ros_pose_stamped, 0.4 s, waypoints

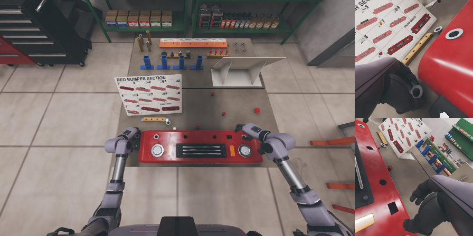R 391 -391 142, 3 1 -100, 82 57 3, 40, tips 15 19 124, 23 74 126, 5 75 125, -11 40 66, -27 38 59. L 411 290 20, 3 0 -100, -94 34 -3, 28, tips 15 -25 125, 22 -68 126, 5 -67 126, -11 -40 66, -27 -38 59. Base. Head 0 69. Camera 216 0 875, 36 0 -93, 0 -100 0
right_pose: {position: {x: 0.3906, y: -0.3909, z: 0.1416}, orientation: {x: 0.463, y: 0.886, z: 0.010, w: 0.009}}
right_gripper: {position: 0.0403}
right_thumb: {thumb_x: 0.0147, thumb_y: 0.0193, thumb_z: 0.1243}
right_index: {index_x: 0.0229, index_y: 0.0744, index_z: 0.1259}
right_middle: {middle_x: 0.0050, middle_y: 0.0747, middle_z: 0.1253}
right_ring: {ring_x: -0.0113, ring_y: 0.0401, ring_z: 0.0659}
right_little: {little_x: -0.0270, little_y: 0.0376, little_z: 0.0595}
left_pose: {position: {x: 0.4112, y: 0.2902, z: 0.0200}, orientation: {x: -0.573, y: 0.820, z: -0.010, w: 0.010}}
left_gripper: {position: 0.0275}
left_thumb: {thumb_x: 0.0146, thumb_y: -0.0246, thumb_z: 0.1253}
left_index: {index_x: 0.0223, index_y: -0.0677, index_z: 0.1261}
left_middle: {middle_x: 0.0050, middle_y: -0.0666, middle_z: 0.1261}
left_ring: {ring_x: -0.0113, ring_y: -0.0400, ring_z: 0.0660}
left_little: {little_x: -0.0270, little_y: -0.0376, little_z: 0.0593}
base: {forward: 0.0000, left: 0.0000, turn_left: 0.000}
head: {pan: -0.001, tilt: 1.201}

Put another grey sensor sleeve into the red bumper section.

right_pose: {position: {x: 0.3904, y: -0.3907, z: 0.1416}, orientation: {x: 0.463, y: 0.886, z: 0.010, w: 0.009}}
right_gripper: {position: 0.0401}
right_thumb: {thumb_x: 0.0146, thumb_y: 0.0190, thumb_z: 0.1242}
right_index: {index_x: 0.0234, index_y: 0.0744, index_z: 0.1259}
right_middle: {middle_x: 0.0050, middle_y: 0.0750, middle_z: 0.1253}
right_ring: {ring_x: -0.0114, ring_y: 0.0401, ring_z: 0.0656}
right_little: {little_x: -0.0271, little_y: 0.0376, little_z: 0.0596}
left_pose: {position: {x: 0.4109, y: 0.2903, z: 0.0266}, orientation: {x: -0.573, y: 0.820, z: -0.009, w: 0.010}}
left_gripper: {position: 0.0126}
left_thumb: {thumb_x: 0.0157, thumb_y: -0.0293, thumb_z: 0.1244}
left_index: {index_x: 0.0224, index_y: -0.0660, index_z: 0.1251}
left_middle: {middle_x: 0.0050, middle_y: -0.0656, middle_z: 0.1254}
left_ring: {ring_x: -0.0113, ring_y: -0.0400, ring_z: 0.0628}
left_little: {little_x: -0.0270, little_y: -0.0376, little_z: 0.0573}
base: {forward: 0.0001, left: 0.0000, turn_left: 0.000}
